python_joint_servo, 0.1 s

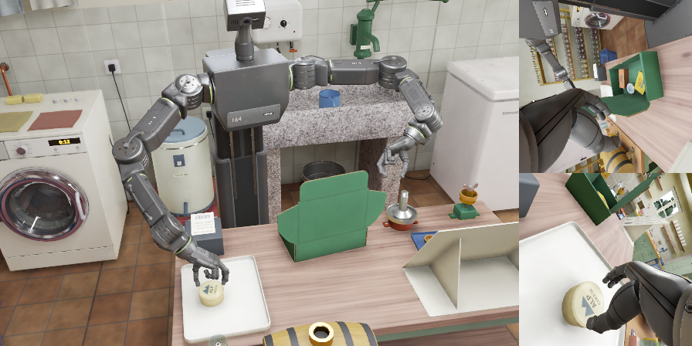R joints 59 52 -78 68 114 -47 -85, 580 -292 67, 23 -4 -97, 22 98 1, 59, tips 13 4 105, 20 76 105, 6 75 106, -8 34 55, -18 33 50. L joints 95 72 -105 87 145 -63 -146, 530 311 255, 63 -36 -69, 58 81 10, 35, tips 13 -15 104, 20 -63 105, 5 -63 105, -8 -34 56, -17 -33 50. Torso joints 782. Base. Camera 1541 -433 1004, -81 26 -52, 32 95 -4
right.servo_j([1.035, 0.905, -1.358, 1.195, 1.987, -0.819, -1.483])
right.gripper.move(0.059)
right.move_thumb(0.013, 0.004, 0.105)
right.move_index(0.020, 0.076, 0.105)
right.move_middle(0.006, 0.075, 0.106)
right.move_ring(-0.008, 0.034, 0.055)
right.move_little(-0.018, 0.033, 0.050)
left.servo_j([1.658, 1.249, -1.826, 1.517, 2.525, -1.106, -2.557])
left.gripper.move(0.035)
left.move_thumb(0.013, -0.015, 0.104)
left.move_index(0.020, -0.063, 0.105)
left.move_middle(0.005, -0.063, 0.105)
left.move_ring(-0.008, -0.034, 0.056)
left.move_little(-0.017, -0.033, 0.050)
torso.move(0.782)
base.move(0.000, 0.000, 0.000)

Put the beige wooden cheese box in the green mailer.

right.servo_j([1.032, 0.903, -1.358, 1.192, 1.985, -0.815, -1.485])
right.gripper.move(0.062)
right.move_thumb(0.012, 0.001, 0.105)
right.move_index(0.020, 0.078, 0.105)
right.move_middle(0.006, 0.078, 0.106)
left.servo_j([1.658, 1.249, -1.826, 1.516, 2.526, -1.106, -2.557])
left.move_thumb(0.013, -0.015, 0.105)
left.move_ring(-0.008, -0.034, 0.055)
left.move_little(-0.018, -0.033, 0.050)
